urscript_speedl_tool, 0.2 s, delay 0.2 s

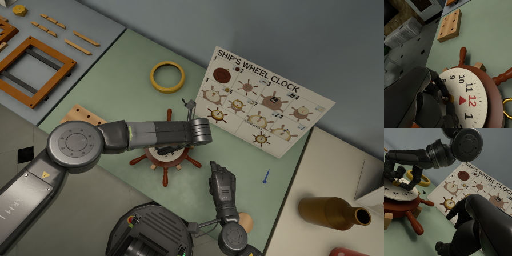R 109 692 71, -9 87 48, 2 -49 87, 30, tips 14 16 125, 15 77 125, 6 43 74, -10 40 66, -22 39 59. L -54 727 179, 0 100 0, 100 0 3, 7, tips 19 -31 106, 18 -62 108, 7 -44 63, -10 -41 57, -22 -41 51. Base. Camera 788, 6 95 32, 100 -6 0

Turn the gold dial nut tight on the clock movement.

speedl(in_tool([0.000, 0.000, 0.000, 0.00, 0.00, 0.00]), a=5) # right
rq_move(177) # right
set_thumb([0.000, 0.000, 0.000]) # right
set_index([0.000, 0.000, 0.000]) # right
set_middle([0.000, 0.000, 0.000]) # right
set_ring([0.000, 0.000, 0.000]) # right
set_little([0.000, 0.000, 0.000]) # right
speedl(in_tool([0.005, -0.007, 0.000, 0.03, -0.02, 2.07]), a=5) # left
rq_move(255) # left
set_thumb([0.000, 0.000, 0.000]) # left
set_index([0.000, 0.000, 0.000]) # left
set_middle([0.000, 0.000, 0.000]) # left
set_ring([0.000, 0.000, 0.000]) # left
set_little([0.000, 0.000, 0.000]) # left
set_base([0.000, 0.000, 0.00])
